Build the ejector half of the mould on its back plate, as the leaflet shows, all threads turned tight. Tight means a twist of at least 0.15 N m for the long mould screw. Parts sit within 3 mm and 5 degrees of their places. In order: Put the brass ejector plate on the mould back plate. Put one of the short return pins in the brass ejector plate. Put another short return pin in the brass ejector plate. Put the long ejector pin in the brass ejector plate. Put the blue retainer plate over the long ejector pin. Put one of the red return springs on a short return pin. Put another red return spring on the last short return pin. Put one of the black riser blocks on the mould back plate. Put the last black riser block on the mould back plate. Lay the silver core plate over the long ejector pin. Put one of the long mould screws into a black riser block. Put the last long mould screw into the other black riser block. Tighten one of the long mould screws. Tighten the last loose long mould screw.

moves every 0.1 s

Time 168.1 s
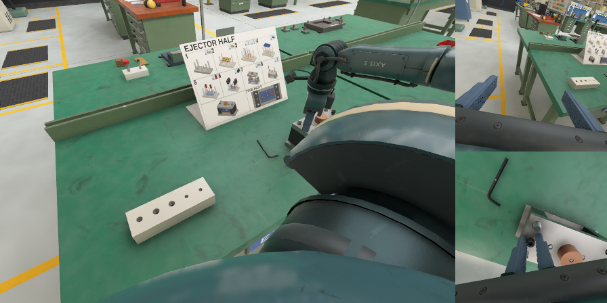C545 R565603379500600500526500597016e605533316 L391560208482532593598500519110e451596140 E454545

R500500500500444500500
R500500500500444500500e501502499
R500500500500444500500
R500500500500444500500
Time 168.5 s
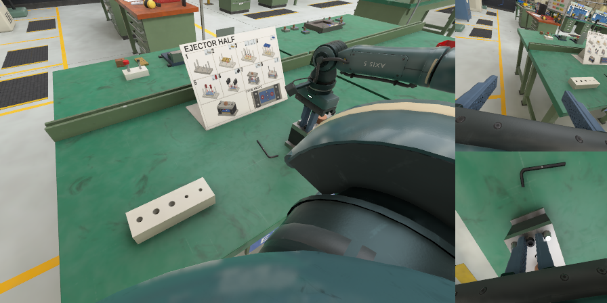C545 R565603379501600500446500584016e605534316 L391560208482532593598500519110e451596141 E454545

R500500500500444500500
R500499500500444501500e501503499
R500500500500444500500
R500500500500444500500
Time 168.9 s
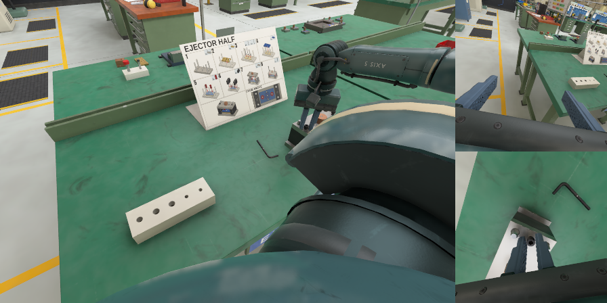C545 R565603379500600500401500516016e606534316 L391560208482532593598500519110e451596141 E454545

R500500500500444500500
R500500500500448500500
R500500500500467500500
hold
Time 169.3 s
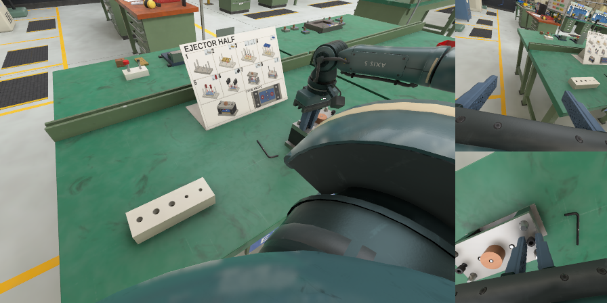C545 R565603379500600500409500459016e605533316 L391560208482532593598500519110e451596141 E454545

hold
R500500500500500500490
hold
hold
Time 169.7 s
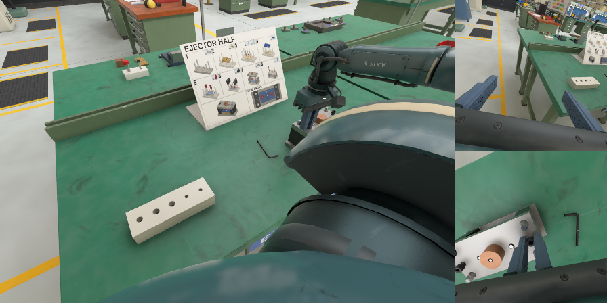C545 R565603379500600500410500457012e605533316 L391560208482532593598500519110e451596141 E454545

hold
R500500500500504500500
R500500500500523500500e501504499
R500500500500544500500
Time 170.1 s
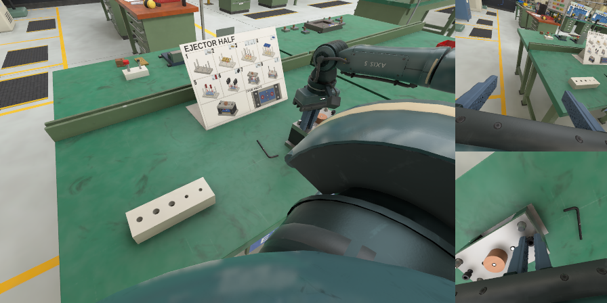C545 R565602379500600500402500479012e605534316 L391560208482532593598500519110e451596140 E454545

R500500500500554500500
R500500500500556500500
R500500500500556500500
R500500500500556500500e501502499
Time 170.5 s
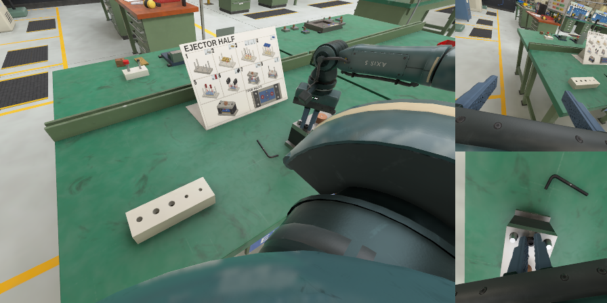C545 R565602379500600500419500558012e605533316 L391560208482532593598500519110e451596140 E454545

R499500500500556500500
R499500500499556500500
R499500500500556500500
R499500500500556500500e500501500
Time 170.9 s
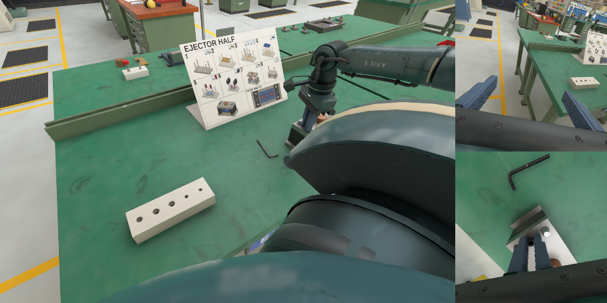C545 R565603379500600500488500599012e605533316 L391560208482532593598500519110e451596141 E454545

R499500501500555500500
R499500501500556500500
R499500501500556500500
R499500501500556500500e501501499
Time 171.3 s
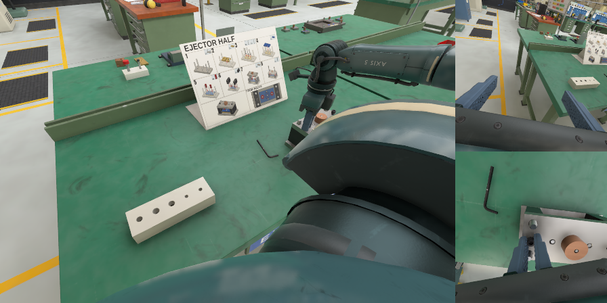C545 R565602379500600499566500576012e605532316 L391560208482532593598500519110e451596140 E454545

R499500501500556500500
R499500501500556500500
R499500502501556500500
R500500502501556500500e500501500
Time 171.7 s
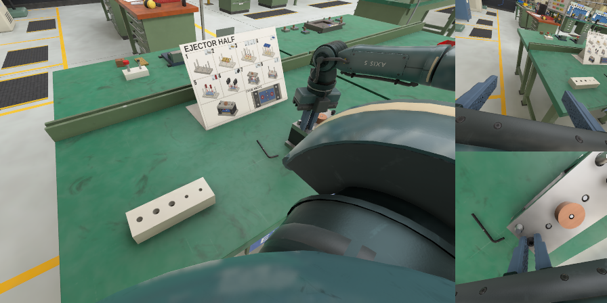C545 R565603379500600500600500502012e605532316 L391560208482532593598500519110e451596141 E454545

R500500502500556500500
R500500502500556500500
R500500502500556500500
R500500502501556500500e501502499
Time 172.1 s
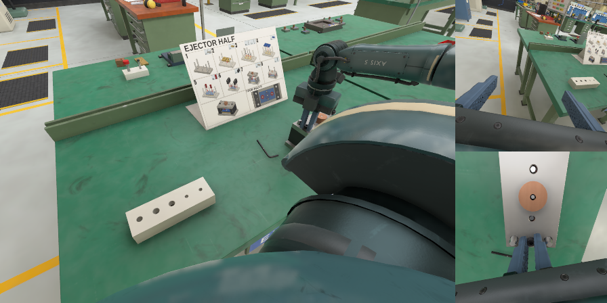C545 R564602379500600499569500428012e605532316 L391560208482532593598500519110e451596141 E454545

R500500502500556499500
R501500501500556499500
R501500501500556500500
R501500501500556500500e500500500
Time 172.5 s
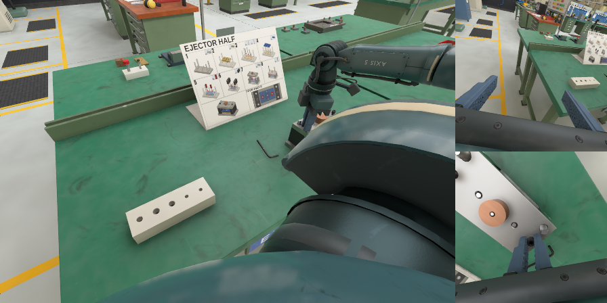C545 R564603379500600500493500400012e605532316 L391560208482532593598500519110e451596141 E454545

R501500501500556500500
R501500501500553500500
R501500501500533500500
R501500500500512500500
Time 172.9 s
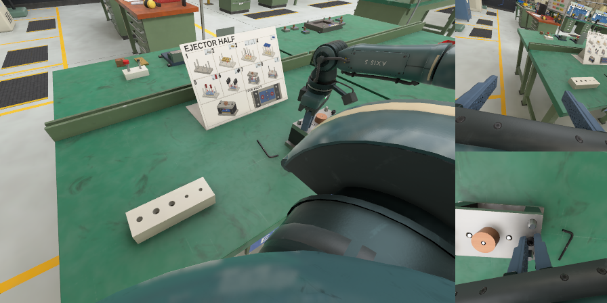C545 R564603379500600500438500422012e605532316 L391560208482532593598500519110e451596141 E454545

hold
hold
R501500500500500500510
R501500500500500500505
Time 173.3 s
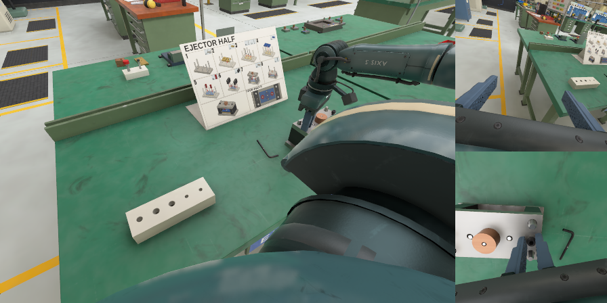C545 R565603379500600500437500422020e605532316 L391560208482532593598500519110e451596140 E454545

hold
hold
R499500500500496500500
R499500500500477500500e500504501
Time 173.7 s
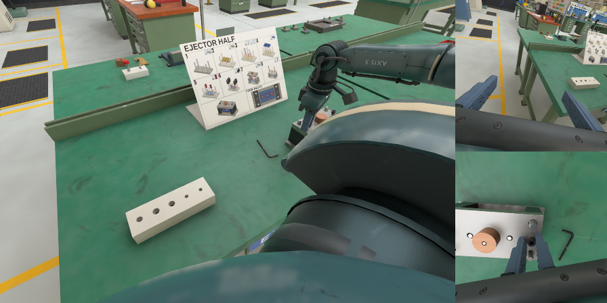C545 R565603379500600500442500418017e605532316 L391560208482532593598500519110e451596140 E454545

R500500500500456500500
R500500501500446500500
R500500500500444500500
R500500500500444500500
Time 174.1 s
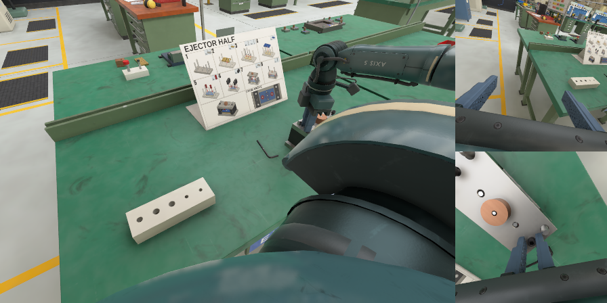C545 R565603379500600499517499402017e605532316 L391560208482532593598500519110e451596141 E454545

R500500500501444500500e501503499
R500500500501444500500
R500500500500444500500
R500500500500444500500
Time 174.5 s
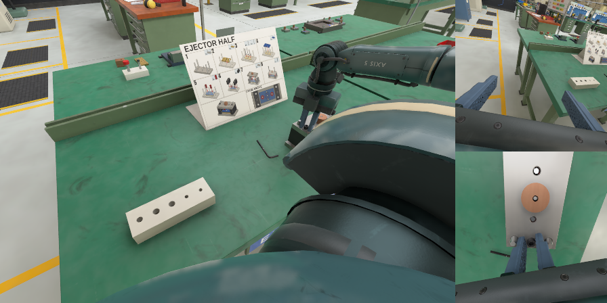C545 R565603379500600500585500447017e605533316 L391560208482532593598500519110e451596141 E454545

R500500500500444500500
R500500500500444500500e501503499
R500500500500445500500
R500500500500444500500
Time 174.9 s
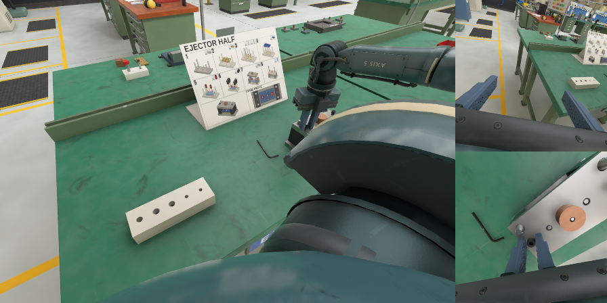C545 R565603379500600500597500526017e605533316 L391560208482532593598500519110e451596140 E454545

R500500500500444500500
R500500500500444500500e501503499
R500500500500444500500
R499500500500444501500
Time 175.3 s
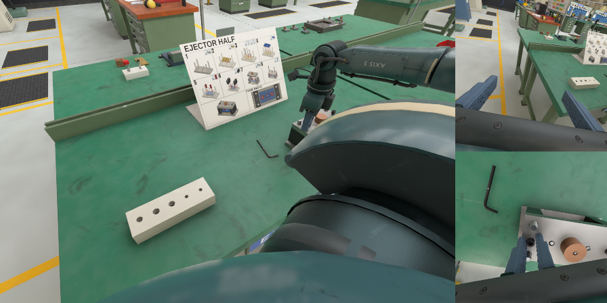C545 R565603379501600500545500589017e605534316 L391560208482532593598500519110e451596140 E454545

R500500500500445501500
R500500500500445500500
R500500500500444500500e500501500
R500500500500444500500
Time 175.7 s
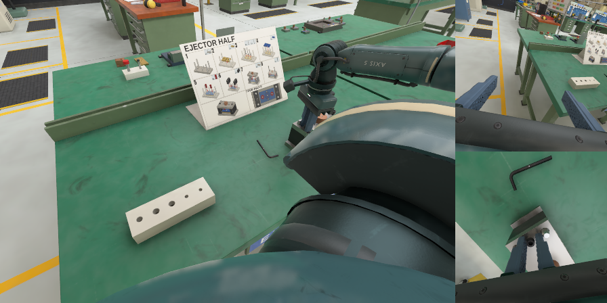C545 R564602379500600500465500594017e605533316 L391560208482532593598500519110e451595140 E454545

R500500500500444500500
R500500500500444500500e501502499
R500500500500444500500
R500500500500444500500
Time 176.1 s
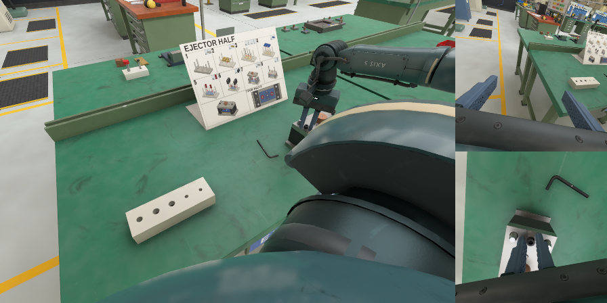C545 R565602379500600500407500537017e605534316 L391560208482532593598500519110e451596140 E454545

R500500500500444500500
R500499500500444500500
R500500500500448500500e501503499
R500500500500467500500
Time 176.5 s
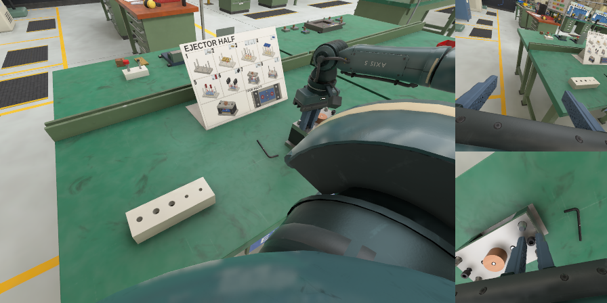C545 R565602379500600500408500462017e605533316 L391560208482532593598500519110e451596140 E454545

R500500500500488500500
hold
R500500500500500500490
hold
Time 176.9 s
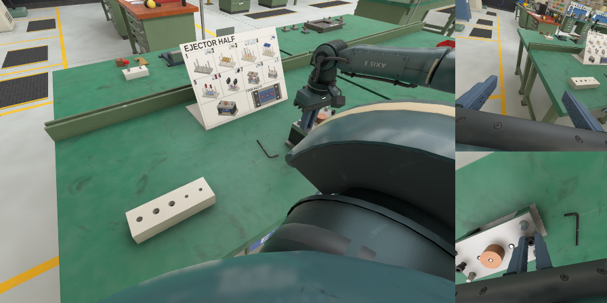C545 R565602379500600500410500457013e606534316 L391560208482532593598500519110e451596140 E454545

hold
hold
R500500500500504500500
R500500500500524500500
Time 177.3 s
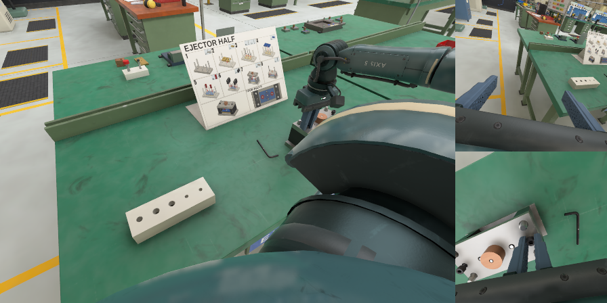C545 R565602379500600500407500464012e606534316 L391560208482532593598500519110e451596140 E454545

R500500500500544500500
R500500500500553500500
R500500500500555500500e501501499
R500500500500556500500
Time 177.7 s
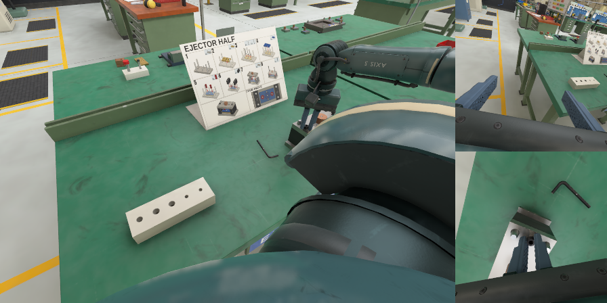C545 R565603379500600500408500540012e606534316 L391560208482532593598500519110e451596140 E454545

R500500500500556500500
R499500500500556500500
R499500500500556500500e500501500
R499500500500556500500
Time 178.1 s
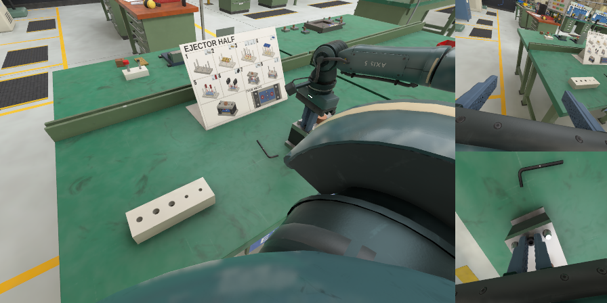C545 R565602379501600500468500595012e605533316 L391560208482532593598500519110e451596141 E454545

R499500500500556500500
R499500501500556500500e501501499
R499500501500556501500
R499500501500556500500
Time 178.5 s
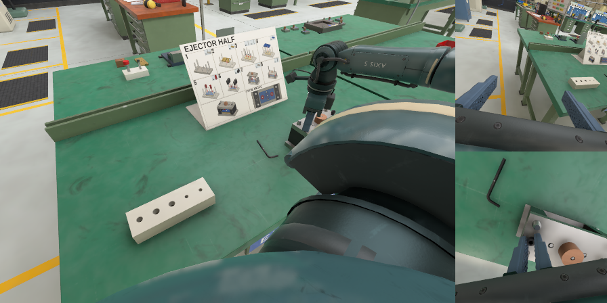C545 R565603379500600500549500587012e605533316 L391560208482532593598500519110e451596141 E454545

R499500501500556500500
R499500501500556500500e500501500
R499500501501556500500
R499500502501556500500
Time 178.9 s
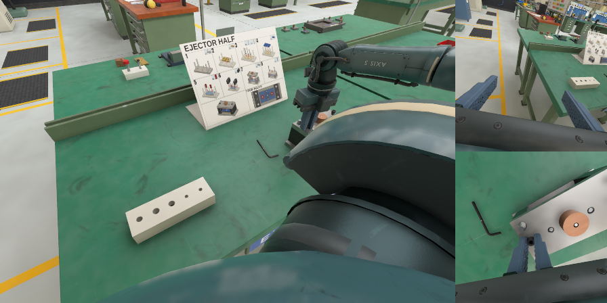C545 R565602379500600500597500522012e605533316 L391560208482532593598500519110e451596141 E454545

R500500502500556500500
R500500502500556500500e501502499
R500500502501556500500
R500500502501556500500
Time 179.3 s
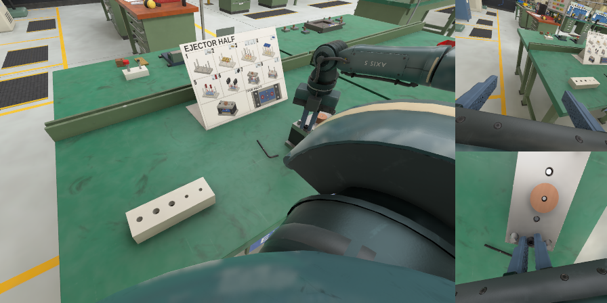C545 R564603379500600500582500443012e605533316 L391560208482532593598500519110e451596141 E454545

R500500502500556500500
R500500502500556500500
R501500501500556499500e501502499
R501500501500556499500
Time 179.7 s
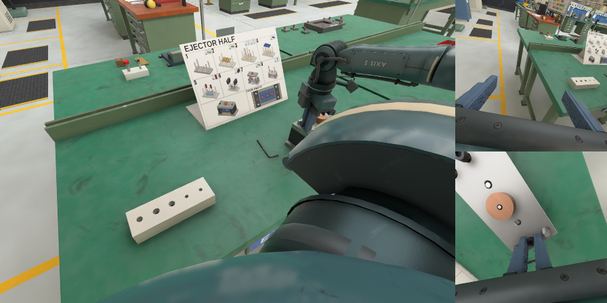C545 R564603379500600500513500401012e605532316 L391560208482532593598500519110e451596140 E454545

R501500501500556500500
R500500501500556500500
R501500501500552500500
R501500501500533500500e500501500
